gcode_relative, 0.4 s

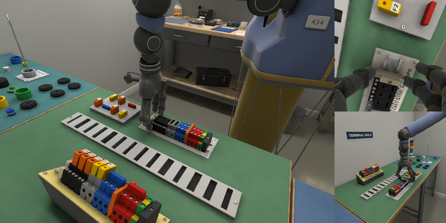R 480 -570 36, -8 3 -100, -99 8 8, 62, tips 0 -38 176, 15 58 178, -15 35 180. Camera 983 -429 418, -81 -15 -56, -21 98 5

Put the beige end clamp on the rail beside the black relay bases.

G91 G1 X0.0 Y0.1 Z0.0 A0.0 B0.0 C0.0 S76.5
M100 (thumb) 0.0 -19.6 -0.3
M100 (index) 0.0 -13.3 0.0
M100 (middle) 0.0 30.2 -0.4
